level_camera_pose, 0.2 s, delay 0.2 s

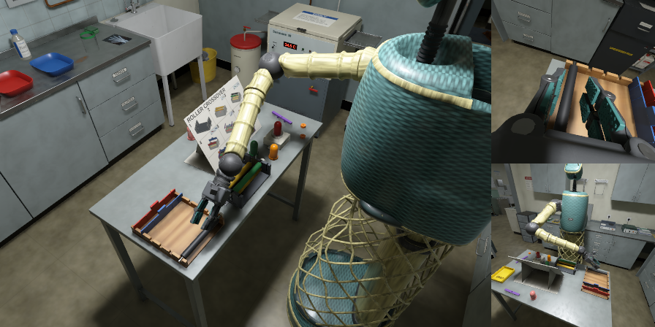R -158 997 727, -45 59 -67, -83 0 55, 36. Base. Camera 1105, 0 70 72, 100 0 0
R461749432455559433417500555036 B500500500

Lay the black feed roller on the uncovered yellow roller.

R460758432455559433417500556036
